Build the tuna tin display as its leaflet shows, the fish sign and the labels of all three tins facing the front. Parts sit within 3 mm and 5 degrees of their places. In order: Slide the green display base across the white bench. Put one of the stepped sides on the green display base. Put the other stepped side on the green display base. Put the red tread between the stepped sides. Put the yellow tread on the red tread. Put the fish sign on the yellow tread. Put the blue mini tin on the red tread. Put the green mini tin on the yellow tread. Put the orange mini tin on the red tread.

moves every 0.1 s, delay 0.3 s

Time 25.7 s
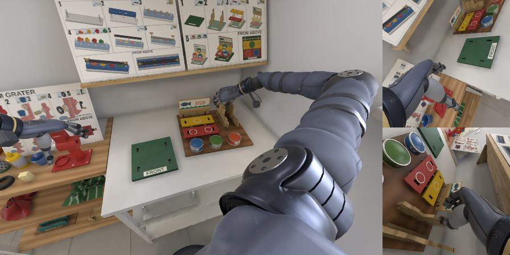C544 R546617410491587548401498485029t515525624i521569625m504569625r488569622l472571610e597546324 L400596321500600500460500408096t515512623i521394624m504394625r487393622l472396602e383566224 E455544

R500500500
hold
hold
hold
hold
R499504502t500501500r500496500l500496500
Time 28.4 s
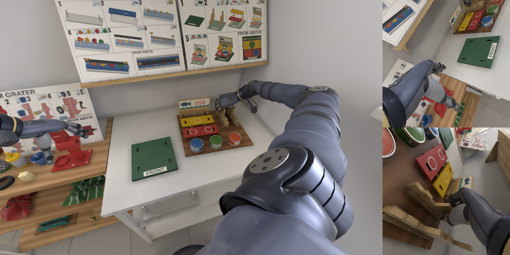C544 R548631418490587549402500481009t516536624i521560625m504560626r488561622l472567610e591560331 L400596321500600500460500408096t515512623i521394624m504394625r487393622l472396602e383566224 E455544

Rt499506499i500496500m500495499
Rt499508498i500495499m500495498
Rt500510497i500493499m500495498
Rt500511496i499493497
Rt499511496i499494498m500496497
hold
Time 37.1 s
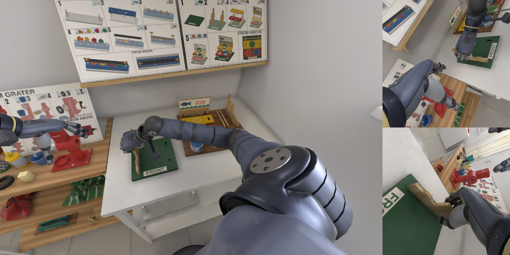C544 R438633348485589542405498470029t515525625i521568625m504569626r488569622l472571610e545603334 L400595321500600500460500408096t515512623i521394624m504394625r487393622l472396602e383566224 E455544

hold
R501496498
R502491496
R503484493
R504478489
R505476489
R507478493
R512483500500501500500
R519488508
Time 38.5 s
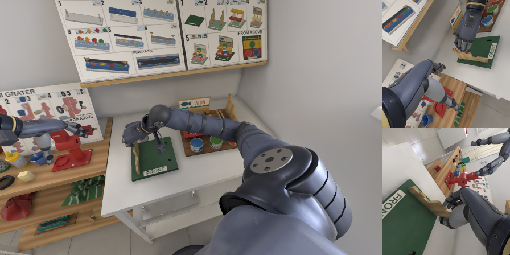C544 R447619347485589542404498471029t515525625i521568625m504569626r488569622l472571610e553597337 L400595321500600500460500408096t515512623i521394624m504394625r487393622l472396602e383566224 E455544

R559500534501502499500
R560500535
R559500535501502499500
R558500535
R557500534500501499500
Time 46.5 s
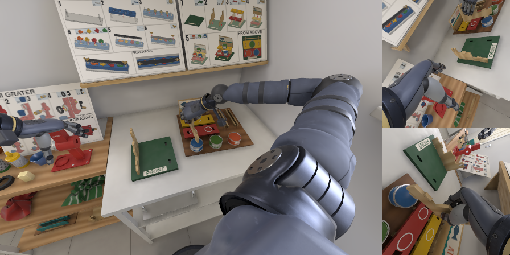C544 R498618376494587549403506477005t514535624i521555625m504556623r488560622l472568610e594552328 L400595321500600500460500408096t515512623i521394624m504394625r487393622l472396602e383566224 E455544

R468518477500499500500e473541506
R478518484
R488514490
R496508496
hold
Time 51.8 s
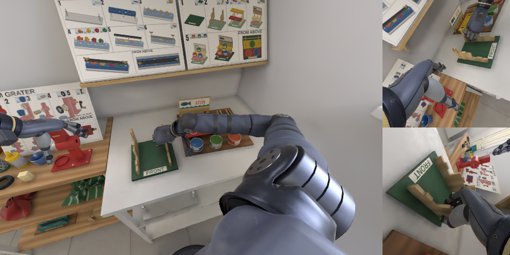C544 R471633358492587549403504477025t514526625i521566625m504566625r488570622l472577610e577586333 L400595321500600500460500408096t515512623i521394624m504394625r487393622l472396602e383566224 E455544

Rr500505499l501497501
hold
hold
Rl500499501
Rl500501500
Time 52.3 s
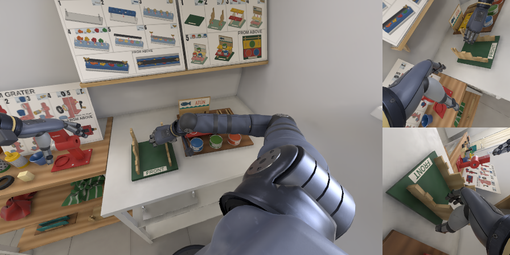C544 R471633358492586549403504477077t515501625i521593626m504592625r488593621l472595607e577586333 L400595321500600500460500408096t515512623i521394624m504394625r487393622l472396602e383566224 E455544

R500499500
hold
R500496498
R501490494l500499500
R502483490
R503478487
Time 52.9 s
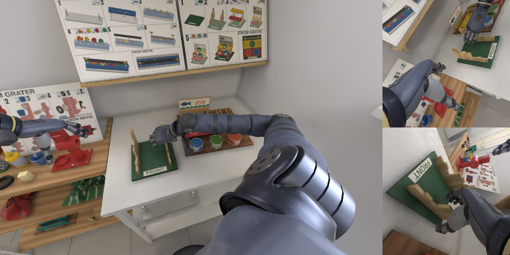C544 R471633358492586549403504477077t515501625i521593626m504592625r488593621l473595607e577586333 L400595321500600500460500408096t515512623i521394624m504394625r487393622l472396602e383566224 E455544

R504476485499501500500
R507476486499503500500l500498501
R511475486498506500500
R517475487497509500500l500499501
R520480492496513500500l500501500
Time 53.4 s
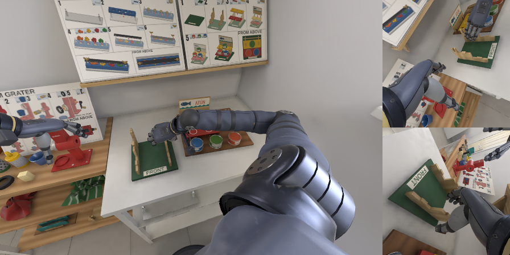C544 R472624352492587549403503478077t515501625i521593626m504592625r488593621l473594607e578582334 L400595321500600500460500408096t515512623i521394624m504394625r487393622l472396602e383566224 E455544

R520490500495516501500l500502499
R519501511494520503500
R519509521492525505500
R521515528491529506500
R523516530491531506500
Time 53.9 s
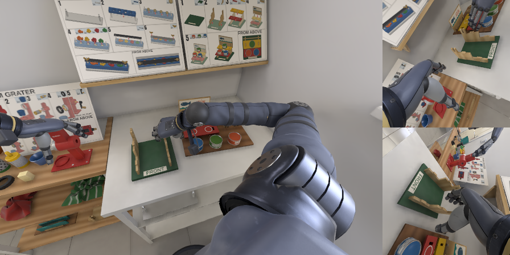C544 R481614348500589545400502497077t515501625i521593626m504592625r488593621l472594608e584573333 L400595322500600500460500408096t515512623i521394624m504394625r487393622l472396602e383566224 E455544

R524517530491532507500
R524517530491532507500
R524517531491532506500
R524517531491532506500
R524516529492531506500
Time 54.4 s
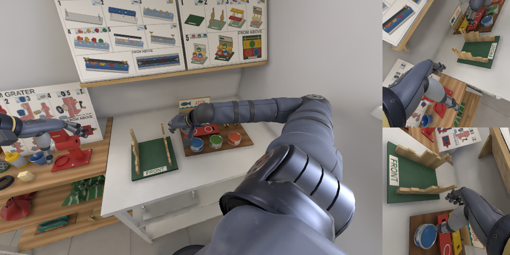C544 R493621360509596527412495547077t515501625i521593626m504592625r488593621l473591608e590566331 L400595321500600500460500408096t515512623i521394624m504394625r487393622l472396602e383566224 E455544

R522515527493528506500
R521513524494525505500
R521511521495522505500
R519508517497518504500
R515505513498513503500
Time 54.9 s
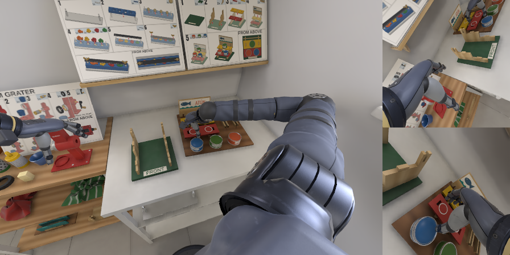C544 R505630375507600507452497588077t515501625i521593626m504592625r488593621l473591608e591565330 L400595321500600500460500408096t515512623i521394624m504394625r487393622l472396602e383566224 E455544

R510503508499508502500
hold
R501500500
hold
R500500500
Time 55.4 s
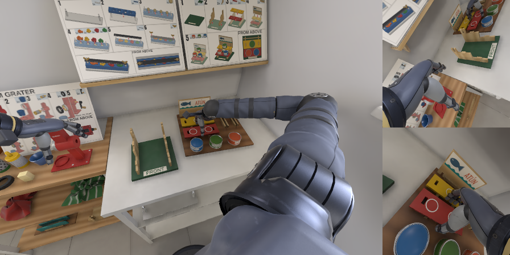C544 R514634383500600499480501598077t515501625i521593626m504592625r488593621l473591608e591564329 L400595321500600500460500408096t515512623i521394624m504394625r487393622l472396602e383566224 E455544

hold
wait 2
R500505500
R500510500501500501500
R500512499
R500511500
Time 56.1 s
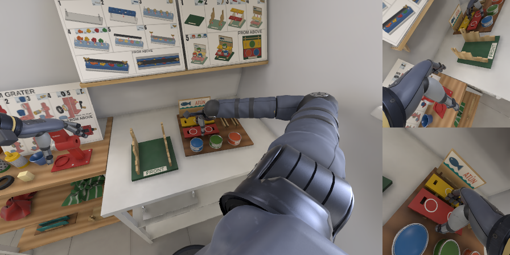C544 R514634384500600500480500598077t515501625i521593626m504592625r488593621l473591608e592564330 L400595321500600500460500408096t515512623i521394624m504394625r487393622l472396602e383566224 E455544

R500510500
R500509500
R500505500m500501500
hold
hold
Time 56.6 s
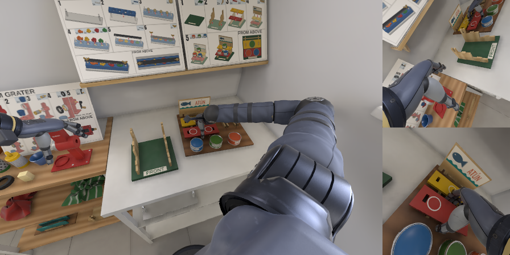C544 R514640384500600500480500598077t515501625i521593626m504592625r488593621l473591608e591568329 L400595321500600500460500408096t515512623i521394624m504394625r487393622l472396602e383566224 E455544

R500501500
hold
hold
R500501500
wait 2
Rt500503500i500496500m500495500r500495500l499498501
hold
Rt500503500i500496500r500495500
Rt500503500i500496500m500497500
Rt500503500
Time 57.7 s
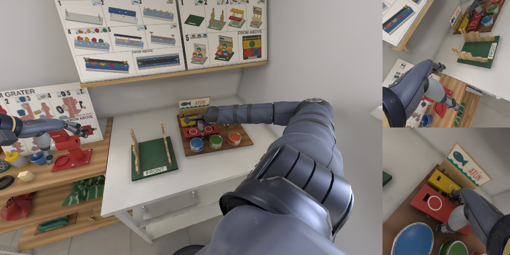C544 R514641384500600501480499598077t515501625i521592626m504593625r488592621l473591609e591568329 L400595322500600500460500408096t515512623i521394624m504394625r487393622l472396602e383566224 E455544

Rt500503500r500499500
Rt500508500i500497500m500498500r500495500l500496500
Rt501518499i500491500m500495499
Rt501526498i500487500m500493499r500496500
Rt501524498
R500496500t500522498i500487499m500492499l500498500
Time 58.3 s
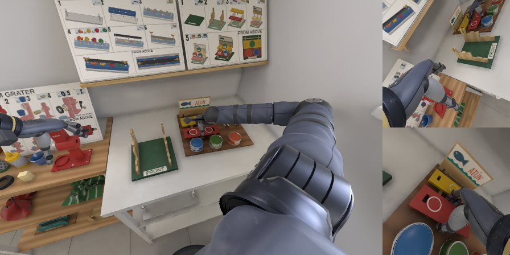C544 R514641384500600500480499598067t515505625i521587625m504587625r488586621l472586610e591569329 L400595321500600500460500408096t515512623i521394624m504394625r487393622l472396602e383566224 E455544

R500491500t500518498i500489499
R500485499t499516499i500491500m500493500r500497500l500498500
R500482498t499514500i500492500m500495500r500498500
R499479493t499511500i500495500m500496500
R498477487t499508500i500496500m501497500r500499500
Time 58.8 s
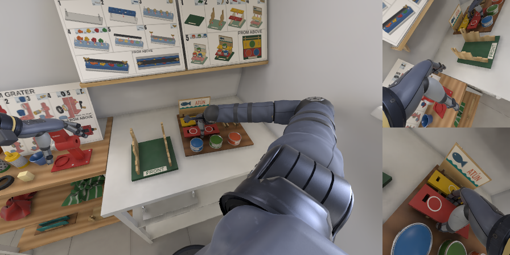C544 R514639384499600500480499598065t516506624i521586625m504586625r487586622l472583609e591567329 L400595321500600500460500408096t515512623i521394624m504394625r487393622l472396602e383566224 E455544

R497472480
R494466473t499509500
R488466468499499500500t499510500
R480473467
R470483467499499499500t500510500i500495500e489556507
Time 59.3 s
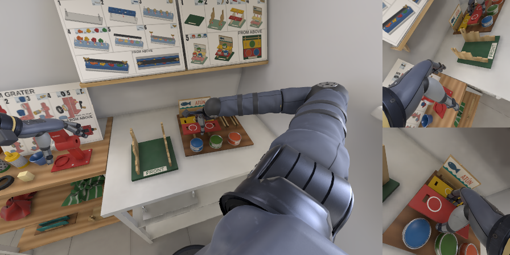C544 R513626377499600501480499598066t515505625i521586625m504586626r487586622l472583609e592556329 L400595321500600500460500408096t515512623i521394624m504394625r487393622l472396602e383566224 E455544

R461493468499498499500e471581511
R452498467500497500500e452582513
R447500464500497500500e438571513
R444499462e431556512
R445499462500498500500
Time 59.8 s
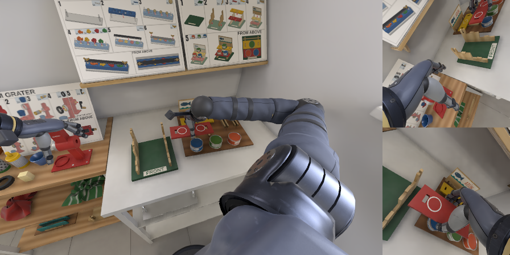C544 R498616360500600500478500598066t515505625i521586625m504586626r487586622l472583609e587570332 L400595321500600500460500408096t515512623i521394624m504394625r487393622l472396602e382566224 E455544

R450502465500498500500
R457508469500498500500
R465515473500498500500
R473524478500498500500
R481526484
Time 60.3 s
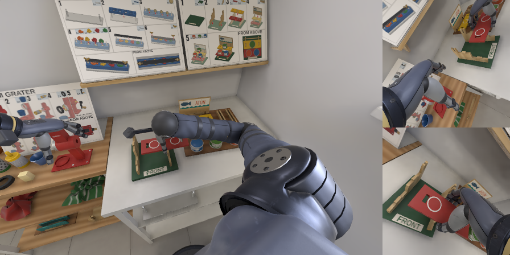C544 R471617341500600500474500597066t515505625i521586625m504586626r487586622l472583609e553598336 L400595321500600500460500408096t515512623i521394624m504394625r487393622l472396602e383566224 E455544

R489521490
R495513495
R499506498
hold
hold
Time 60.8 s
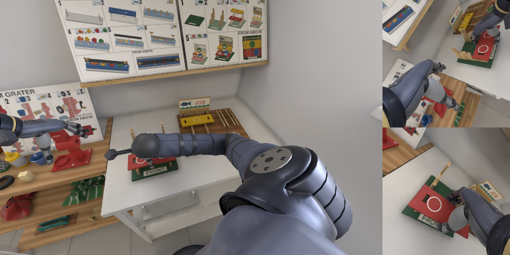C544 R459628333500600500472500596066t515505625i521586625m504586626r487586622l472583609e539607332 L400595321500600500460500408096t515512623i521394624m504394625r487393622l472396602e383566224 E455544

R500499500
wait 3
R500501502
R499504505500499499500
R498506507
R498506507501499500500
R499506507501499500500t501510500m499497499r501499500
